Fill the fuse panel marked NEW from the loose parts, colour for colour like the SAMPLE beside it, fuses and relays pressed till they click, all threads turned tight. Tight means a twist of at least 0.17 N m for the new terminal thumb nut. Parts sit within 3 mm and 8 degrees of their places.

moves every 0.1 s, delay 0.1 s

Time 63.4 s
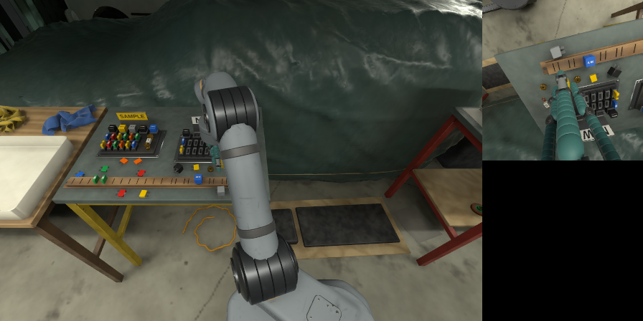C549 R481657388500600500413500451033e496563335 E500549

R500500500
hold
B500502500
B500510500
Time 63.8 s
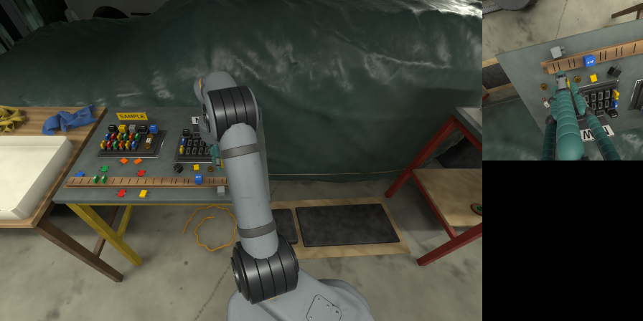C549 R481657388501600500413500451033e496563335 E500549

B500521500
B500532500
B500542500
B500550500
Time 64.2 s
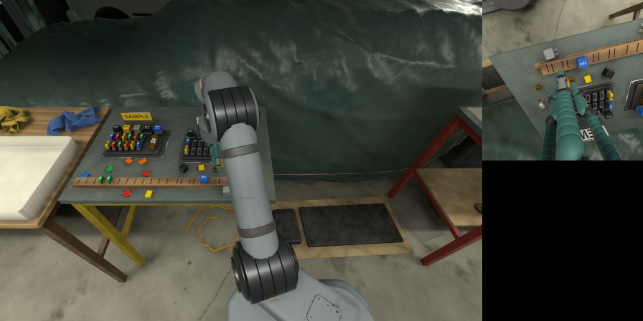C549 R481657388500600500413500451033e495563335 E500549

B500557500
B500562501
B500566501
B500567500
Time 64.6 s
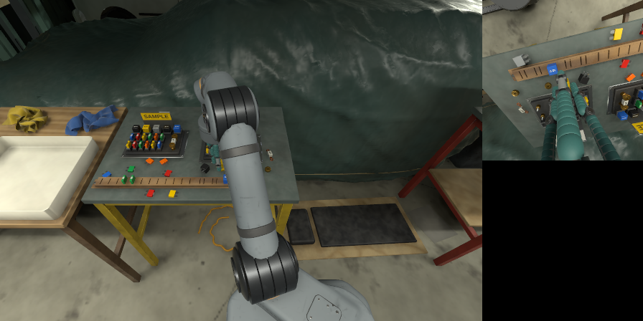C549 R481657388500600500413500451033e496563335 E500549

B500567500
B500565500
B500562500
B500555500
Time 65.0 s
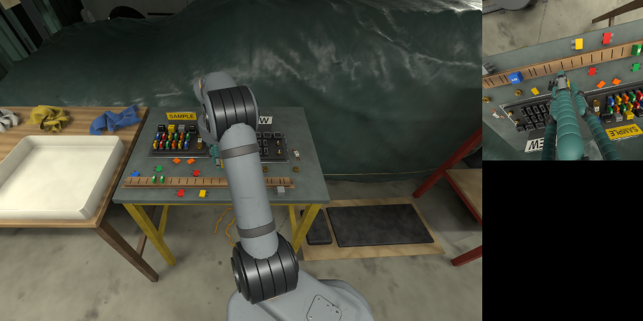C549 R481657388501600500413500451033e496563335 E500549

B500549501
B500540501
B500531500
B500520500
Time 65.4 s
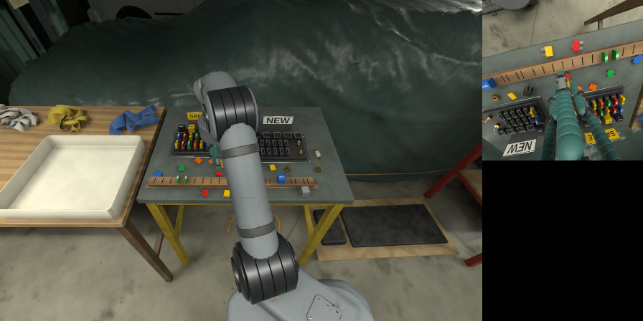C549 R482657388501600500413501451033e496563335 E500549

R502500500500500501500 B500509500
hold
hold
hold
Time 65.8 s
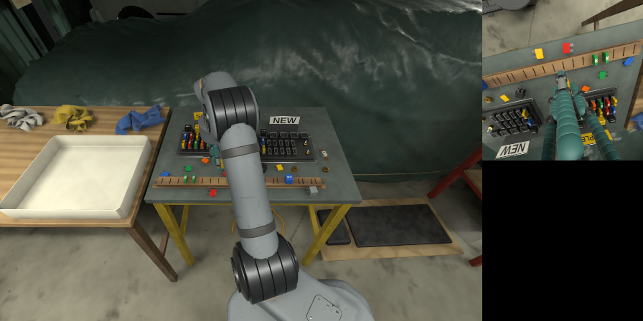C549 R481657388500600500413500451033e496563335 E500549

hold
R504500504501497500500
R510500510501492500500
R522500520502484500500
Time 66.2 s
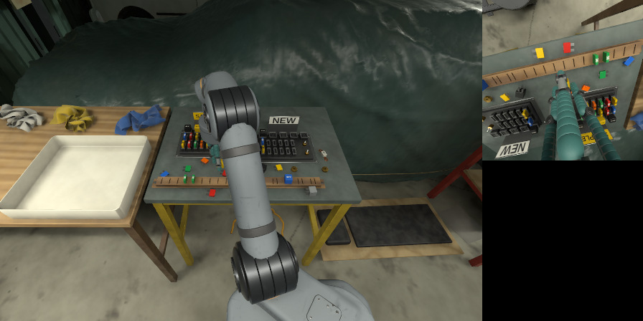C549 R482657388500600500414500449033e497563335 E500549

R531500530504477500500
R538500537505472500500
R541500540506469499500
R542500541506467498500
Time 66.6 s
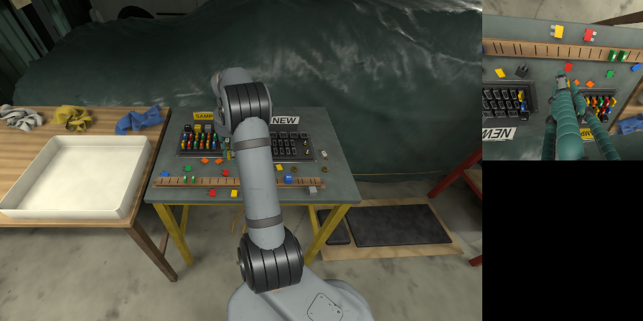C549 R494657400500600505434504425033e504564341 E500549

R542500541507467497500
R542500541507467496500
R542500541507468496500
R542500541506468495500
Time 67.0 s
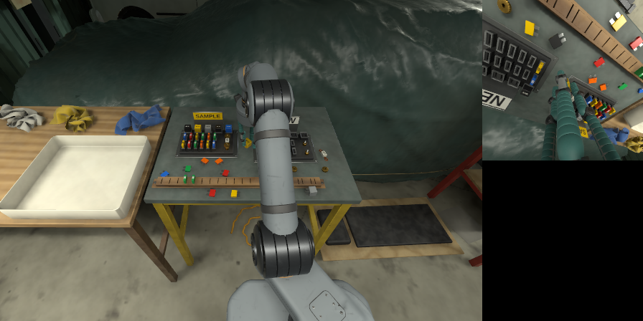C549 R513657417501599514478514404033e516568350 E500549

R542500541506468495500
R541502541507469494500
R539505539507471494500
R529511531505477495500
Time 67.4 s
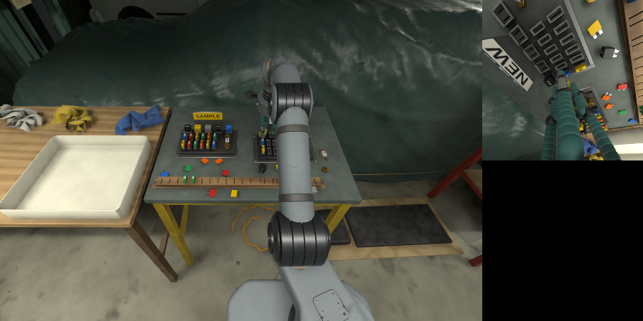C549 R531657434501598522525521406033e530576360 E500549

R520516522504484497500
R509515513503492498500
R502510505
R499504501
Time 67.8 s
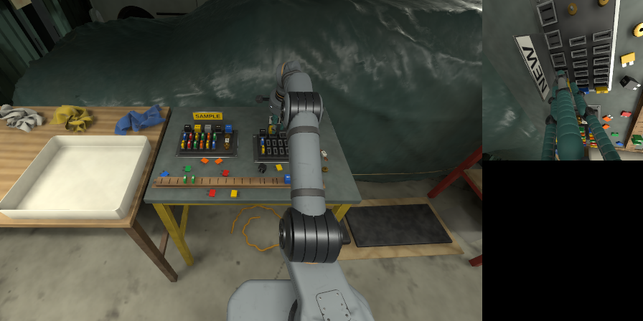C549 R541663444500596527549524416033e538585365 E500549

R499501500500500500500
R500500500
hold
hold
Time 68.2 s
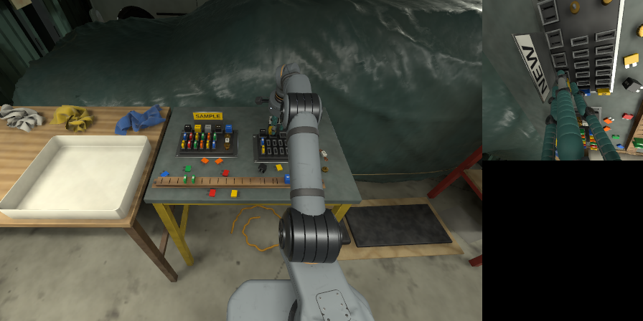C549 R541664445501596528550524416033e537585366 E500549

hold
hold
R501500500
R503501500500501496500
R505502499500502492500
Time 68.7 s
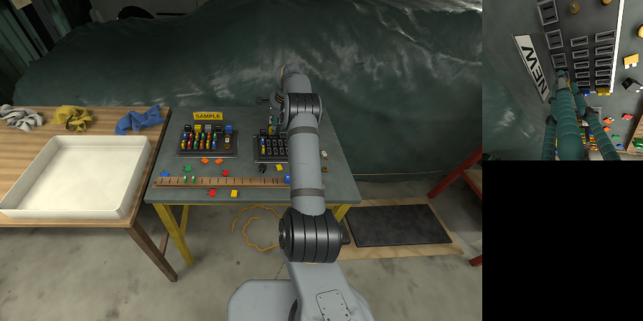C549 R541664444501596528549523416033e537585366 E500549

R504502499500502493500
R502503500
R501503501
R501504501
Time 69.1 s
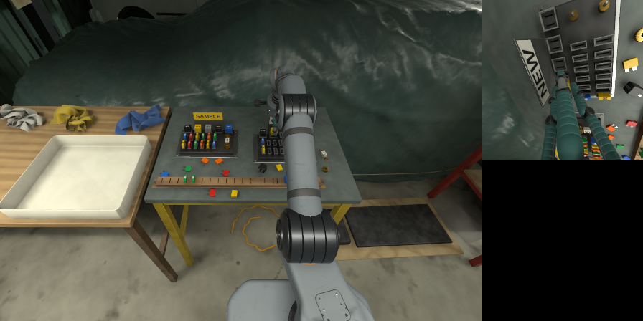C549 R542665444509596527549520415033e535586366 E500549

R501503501
hold
hold
R499501500
R499501500500500499500
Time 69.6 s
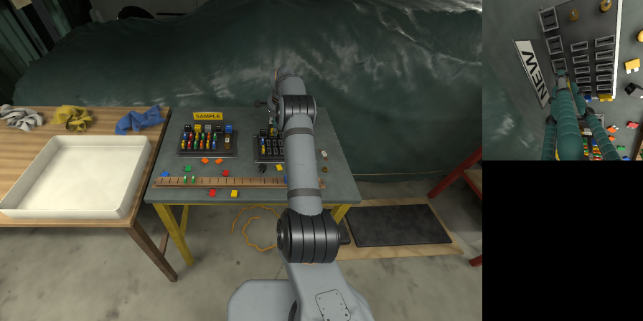C549 R543666445509596527549520415033e535587366 E500549

R500502500
R500502499
R500503499
R500504498
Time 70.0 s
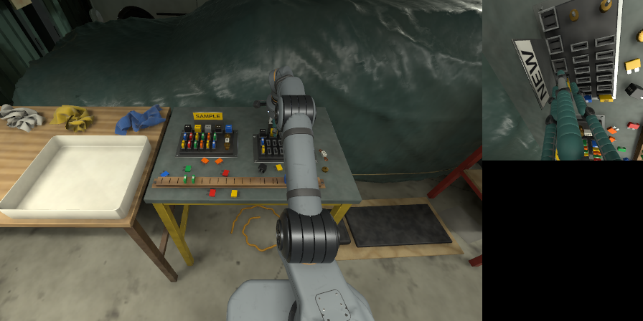C549 R543667445510596528549520415033e534587366 E500549

R500504498
R500505497
R500507497
R500500501500500500500
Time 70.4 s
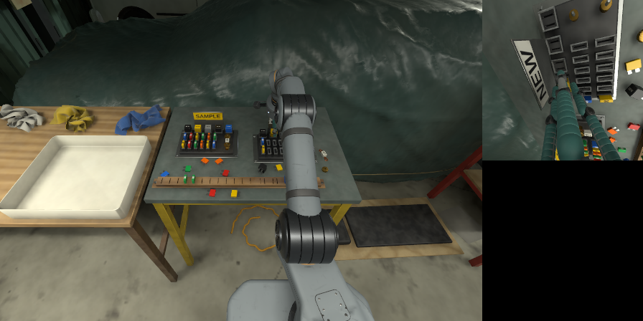C549 R543667445510595529549520415033e534586366 E500549

hold
hold
hold
hold
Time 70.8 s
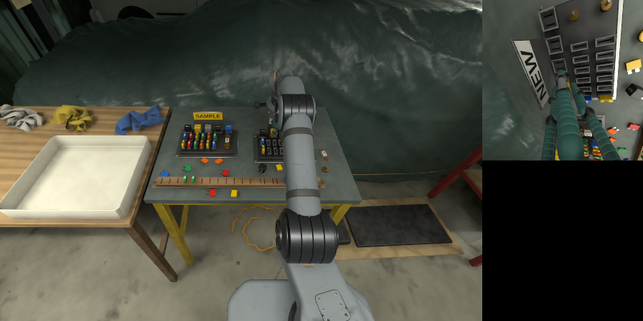C549 R542667445509595528549520415033e534586366 E500549

hold
R500501500500500500510
R500501500500500500508
R500500500
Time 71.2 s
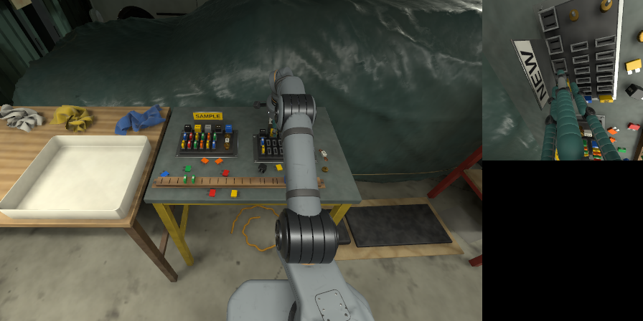C549 R543667445509595528549520415037e534586366 E500549

hold
R500500501
R500500503
R500500505
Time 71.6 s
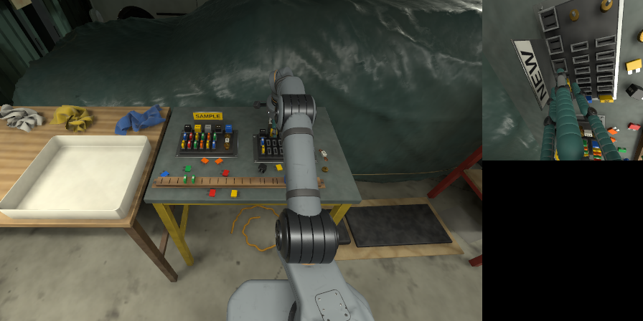C549 R543667445509595528549520415041e534586366 E500549

R500500505
R501499504
R499494501
R499489498500500500460
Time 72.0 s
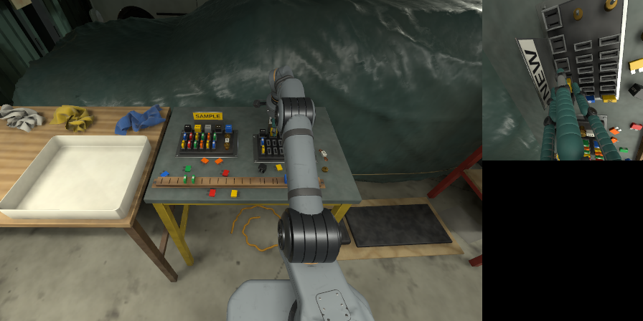C549 R543667447509595528549520415041e535589367 E500549

R499487496
R499489497
R498495500501500501500
R497501504502499503500
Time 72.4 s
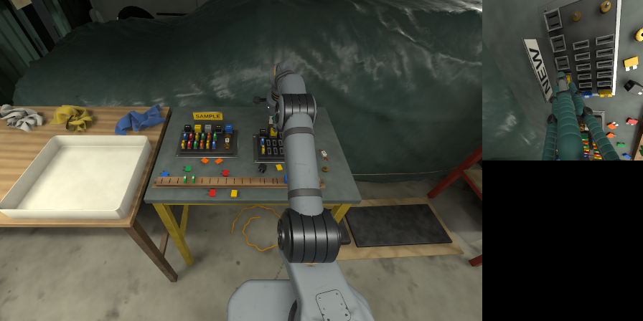C549 R542662446509595529549521416021e534586366 E500549

R496504507503499505500
R496504509503499505500
R496504508503499504500
R497503506503499503500
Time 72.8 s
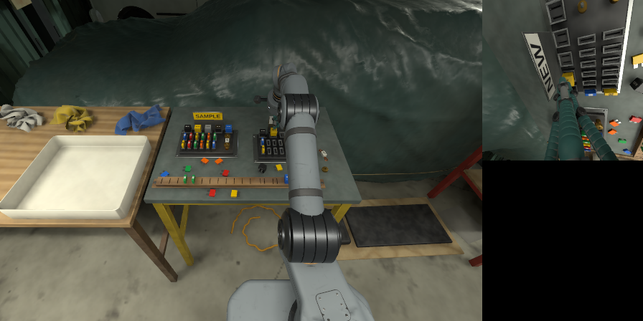C549 R540663448503595532549527417002e536586366 E500549

R498501503
R500499501501500501500
R500500500
hold
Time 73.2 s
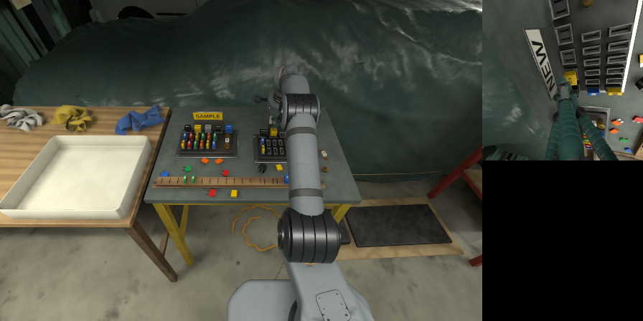C549 R540664450501594535549530418002e536586366 E500549

hold
R500502500
R500505500
R500506500
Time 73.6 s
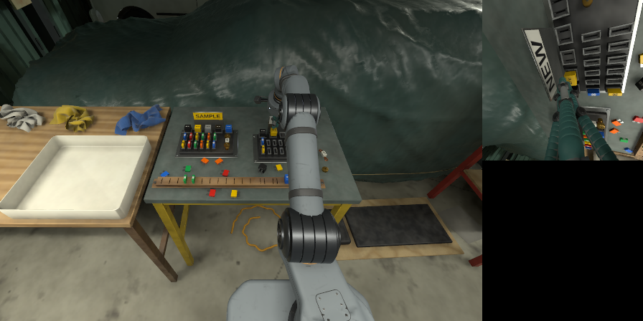C549 R540664450501594535549530418002e537586366 E500549

R500505500
R500506500
R500508500
R500509500
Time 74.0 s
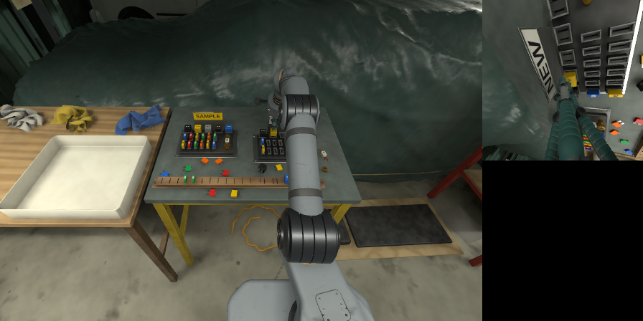C549 R540666450501594535549530418002e536586367 E500549

R500509500499500500500
R501510500
R501512500
R500514500
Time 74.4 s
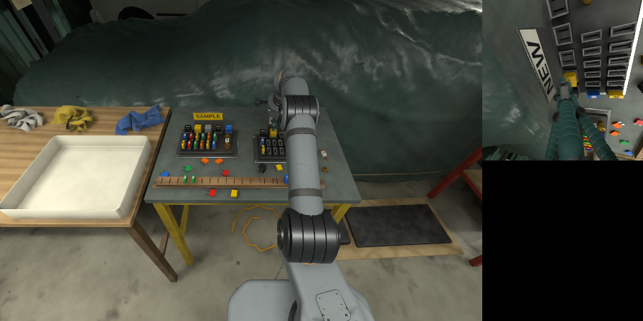C549 R540666450500594535549531418002e536587367 E500549

R500516500
R500518499
R501517499
R500519497
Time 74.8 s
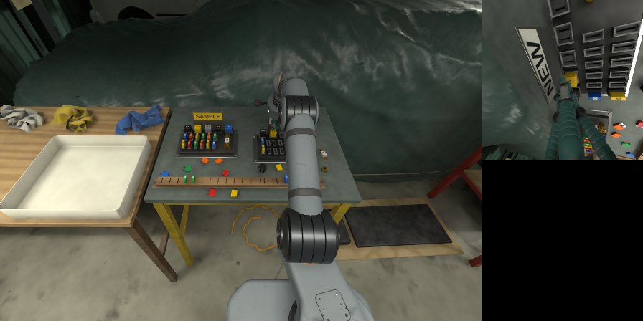C549 R540668451500593536549531419002e536588367 E500549

R500520497
R500502502499500500500
R500502502499500500500
hold
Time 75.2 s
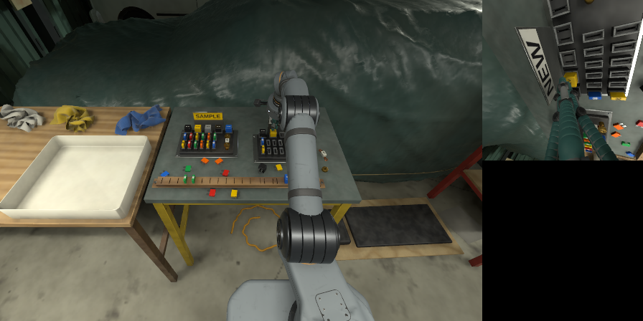C549 R540667451500593536549531419002e536587366 E500549

R500503500
hold
hold
R498497496499501500510
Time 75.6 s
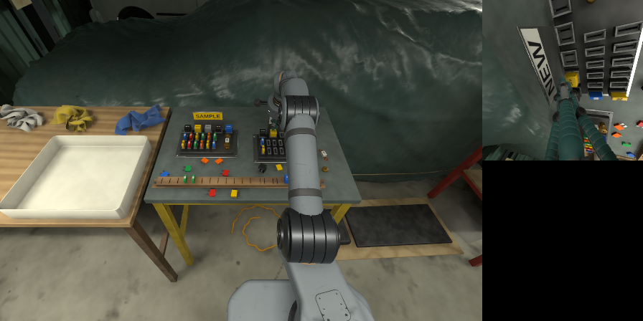C549 R540667451500593536549531419002e536588367 E500549

R494492490499502501506
R484489481497504501500
R475489472495506502500
R464493465493509503500
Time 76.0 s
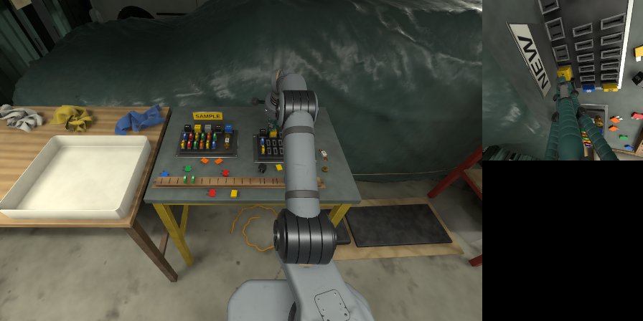C549 R535664445500594533545530416006e534582364 E500549

R460498460491511503538
R457500458491512502500
R458500457491512502500
R458499457490512502500
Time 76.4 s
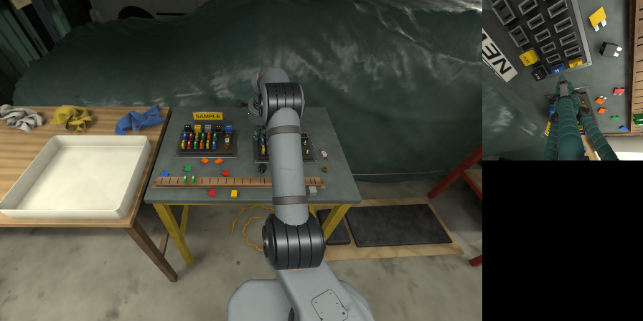C549 R518663429500597523530522407013e523573357 E500549

R458499458490512502500
R457500459490512501500
R458501459491512501500
R460506461492511500500
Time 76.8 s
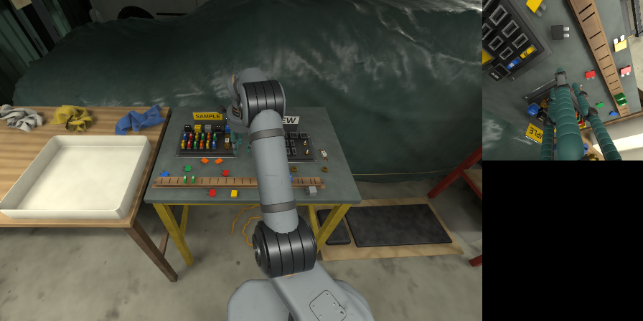C549 R499663411500600510512510401044e511569350 E500549

R466513465492509500500
R475522475494506500500
R486527486496504500500
R494523494
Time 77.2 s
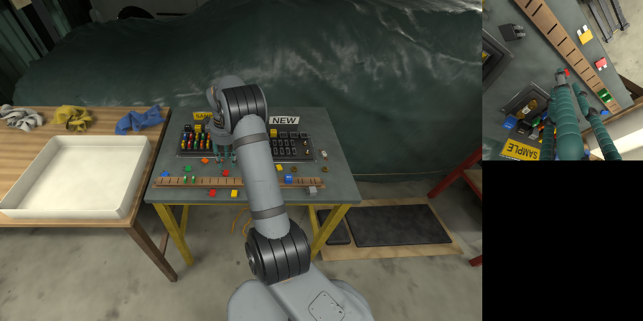C549 R486670398500600501500501400044e501569347 E500549

R499515498
R501507500
hold
hold
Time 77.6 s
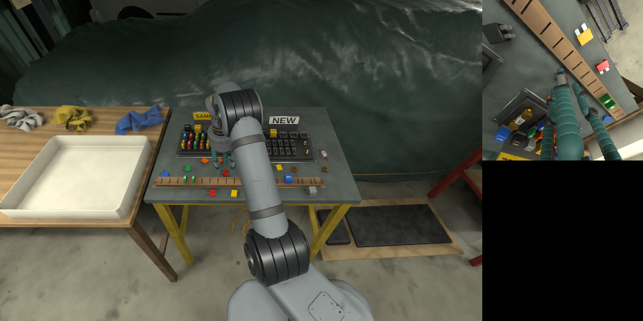C549 R485676397500600500499500400044e499573349 E500549

R500500500
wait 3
R499501500500500500464
R499502500
R500504501
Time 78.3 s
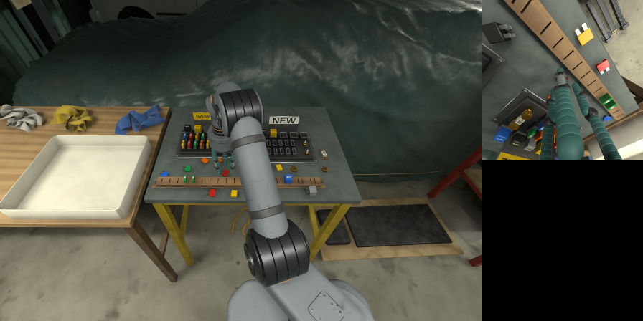C549 R485676397500600500499500400043e499573349 E500549

R500505501
R500506501
R499505501
R499505501
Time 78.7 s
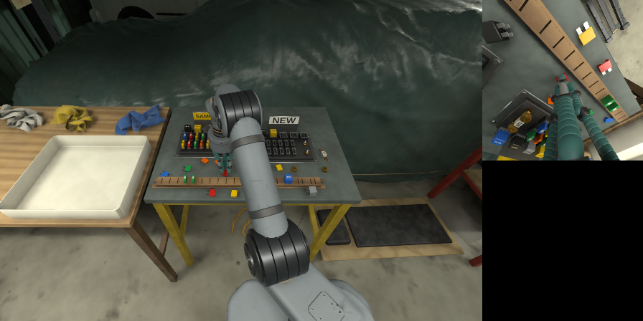C549 R485678398500600499499499400012e499574349 E500549

R500505501
R500505501501500501500
R500504501
R500504500
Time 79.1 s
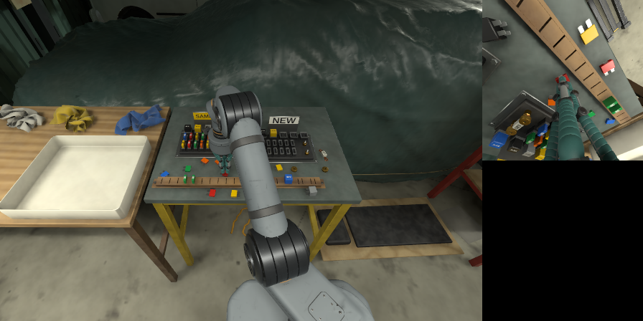C549 R485680398499600500499500400006e499575350 E500549

R500503500
R500503500
R500503500
hold
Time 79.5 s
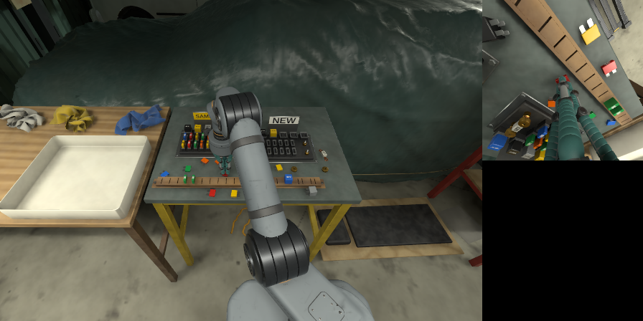C549 R485681398499600500499500400006e499576350 E500549

R500502500
R500503500
hold
R500500500
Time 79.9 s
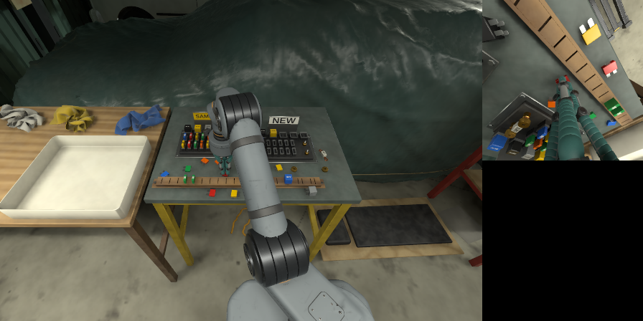C549 R485682399499600501499501400006e499576351 E500549

hold
hold
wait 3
R500502500
hold
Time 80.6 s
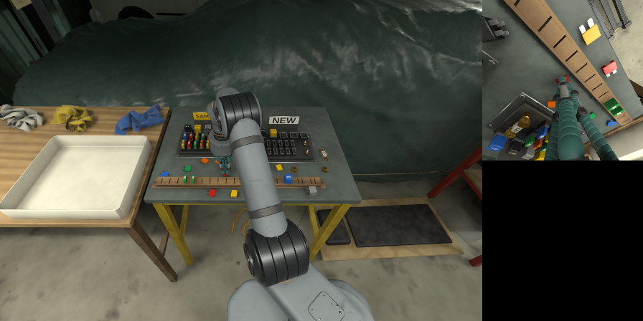C549 R485682398499600500499500400006e499576350 E500549

R502503501
R504503503
R509503505
R512503507
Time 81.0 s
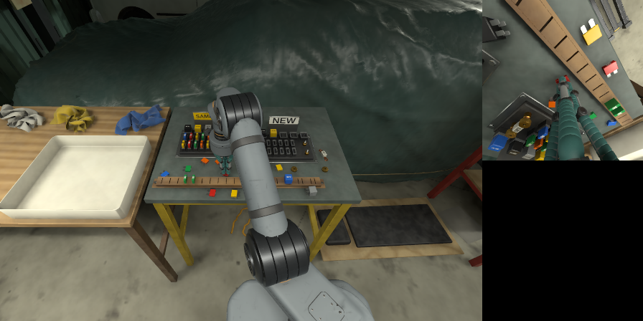C549 R486682399499600501499501400005e500576351 E500549

R514503508
R513503507
R510503505
R507503504
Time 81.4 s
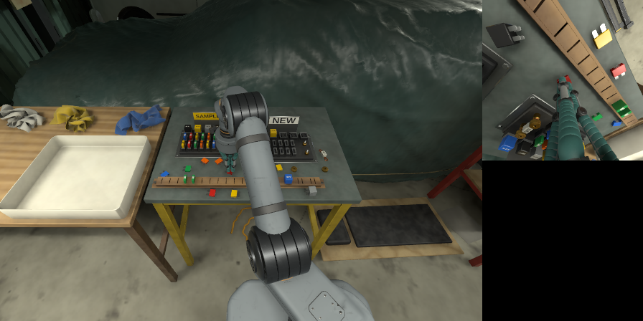C549 R491682402499600501499501400005e503577353 E500549

hold
hold
hold
R501493500
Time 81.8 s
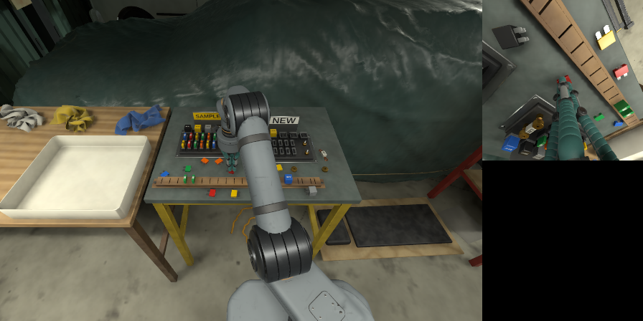C549 R492682403499600501499501400005e504577354 E500549

R501484501500497500500
R501477501500487501500
R500478499501476502500
R500487499502466504500
